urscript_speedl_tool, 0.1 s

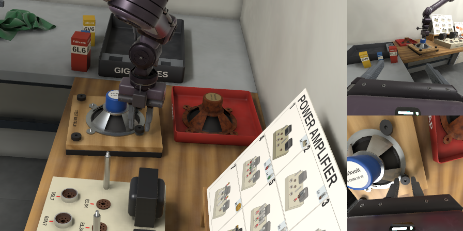R -11 778 1179, 0 100 0, 99 0 -15, 31. L -502 678 1590, 93 15 -34, -35 8 -93, 110. Base. Camera 840, 5 53 84, 100 -10 0

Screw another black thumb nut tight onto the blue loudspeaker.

speedl(in_tool([0.003, -0.010, 0.004, -0.02, -0.03, -2.19]), a=5) # right
rq_move(184) # right
speedl(in_tool([0.000, 0.000, 0.000, 0.00, 0.00, 0.00]), a=5) # left
rq_move(0) # left
set_base([0.000, 0.000, 0.00])
